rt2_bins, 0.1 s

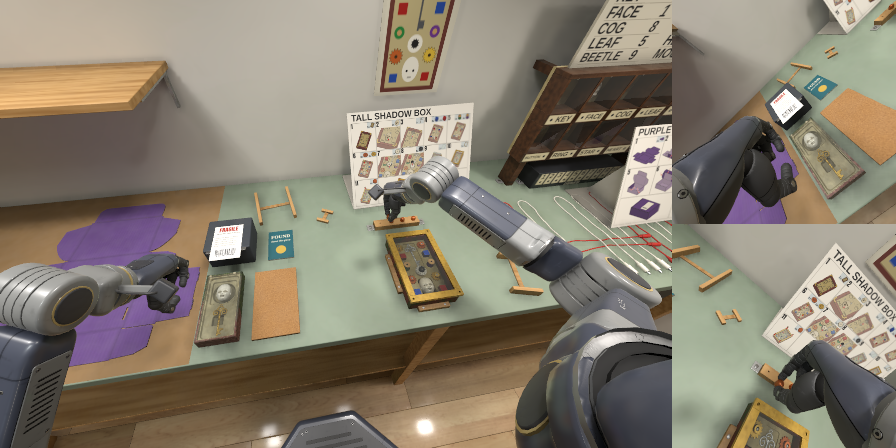R 586 -244 106, 1 0 -100, 100 3 1, 1, tips 15 36 124, 16 60 126, 6 44 64, -10 41 57, -22 41 52. L 408 250 143, 0 0 -100, -99 15 0, 9, tips 18 -30 107, 18 -64 108, 7 -44 74, -10 -40 66, -22 -39 59. Base. Camera 112 -13 618, 67 -11 -74, -17 -99 0

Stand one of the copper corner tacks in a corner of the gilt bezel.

0 122 128 124 128 128 126 255 128 128 128 128 128 128 128 128 128 128 128 128 128 128 128 128 128 128 128 128 128 231 128 128 128 128 128 128 128 128 128 128 128 128 128 128 128 128 128 128
